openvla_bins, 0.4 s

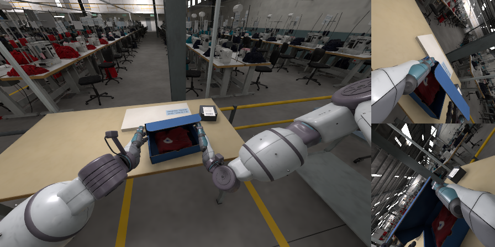R -12 73 589, -92 -21 34, 40 -54 74, 35, tips 73 128 92, 38 177 119, 6 190 126. L -106 61 534, 78 -22 59, 60 2 -80, 35, tips 72 -128 92, 38 -178 119, 7 -189 126. Base. Camera 575, 0 -77 -63

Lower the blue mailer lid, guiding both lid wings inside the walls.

128 128 128 128 128 128 72 128 128 128 128 128 128 128 128 128 127 118 126 102 134 122 74 128 128 128 128 128 129 128 128 128 128 128 128
